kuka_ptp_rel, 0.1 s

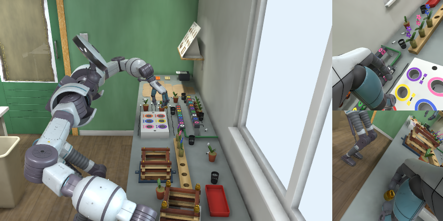R joints 137 94 -117 74 127 -91 -115, 456 -756 0, 0 0 -100, -1 100 0, 19, tips 24 31 133, 25 85 135, 8 54 93. L joints 117 77 -74 139 74 -68 40, 559 225 177, 0 0 -100, -90 44 0, 36, tips 21 -29 153, 34 -86 155, 9 -86 155. Torso joints 339. Base. Camera 507 -1596 976, 5 91 -42, 100 -4 3

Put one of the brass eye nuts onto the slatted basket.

R: PTP_REL {A1 -0.17, A2 -0.12, A3 -0.15, A4 -0.15, A5 0.16, A6 0.19, A7 -0.21}
R: GRIP(19.1)
L: PTP_REL {A1 0.01, A2 -0.06, A3 -0.01, A4 -0.02, A5 -0.02, A6 -0.04, A7 0.03}
L: GRIP(36.0)
